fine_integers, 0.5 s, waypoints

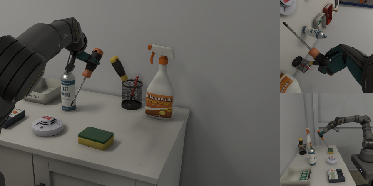R 523 -57 228, 69 -44 -58, 49 87 -7, 28, tips 13 18 104, 17 59 105, 3 59 105. Camera -359 -497 517, 89 28 -37, 32 -95 5
52286,-5686,22791,5219,21475,-3649,2835,1253,1774,10440,1729,5885,10483,336,5854,10524

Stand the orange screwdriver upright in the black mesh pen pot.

56740,-9707,26961,7020,16999,-3685,1416,1252,2996,10214,1706,5137,10310,360,5360,10323
